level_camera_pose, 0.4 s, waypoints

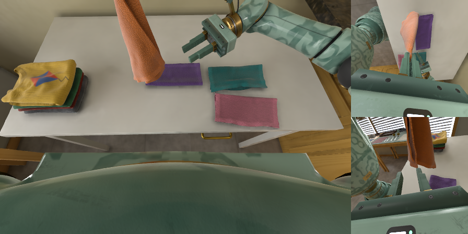R 43 302 326, -87 28 -41, -42 1 91, 34. L -95 112 307, 14 99 0, 31 -4 95, 3. Base. Head 0 69. Camera 1292, 0 93 36, 100 0 0
R511575332413528459458501591034 L476528327514599500531496595003 B500500500 E500500

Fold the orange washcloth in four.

R509577332414528458457500590034 L476528327514599500531495595000
